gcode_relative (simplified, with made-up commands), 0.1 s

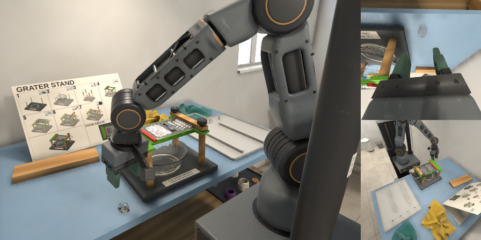R 326 302 969, 27 4 -96, -20 98 -2, 52. Base. Camera -163 477 1305, 76 -55 -36, -59 -81 -2

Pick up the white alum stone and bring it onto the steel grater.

G91 G1 X0.4 Y3.5 Z-13.5 A0.2 B-0.6 C-0.6 S52.1
